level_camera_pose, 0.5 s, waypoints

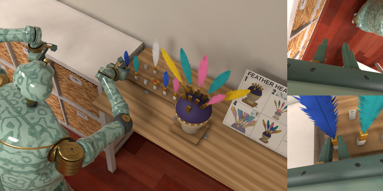R -89 1489 1335, 47 55 69, 82 0 -57, 13. L -498 1382 1259, 0 100 0, -30 0 -95, 34. Base. Camera 1546, 0 79 61, 100 0 0
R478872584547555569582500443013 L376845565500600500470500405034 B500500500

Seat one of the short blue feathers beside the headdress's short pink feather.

R478866584547555569582500443000 L376845565501600500469500405034
